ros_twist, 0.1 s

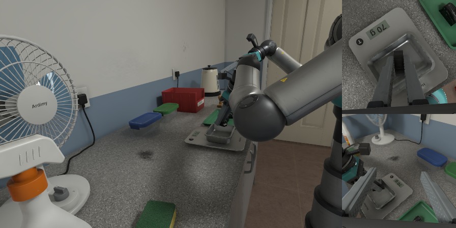R 391 -142 259, 57 75 -35, 76 -64 -12, 80. L 388 -3 85, 42 -21 -88, -44 -90 0, 16. Camera 208 665 341, 49 -82 -30, -87 -49 -7

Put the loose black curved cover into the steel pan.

right_twist: {linear: {x: 0.000, y: 0.000, z: 0.000}, angular: {x: 0.00, y: 0.00, z: 0.00}}
right_gripper: {position: 0.080}
left_twist: {linear: {x: -0.005, y: -0.002, z: -0.046}, angular: {x: 0.00, y: 0.00, z: 0.00}}
left_gripper: {position: 0.011}
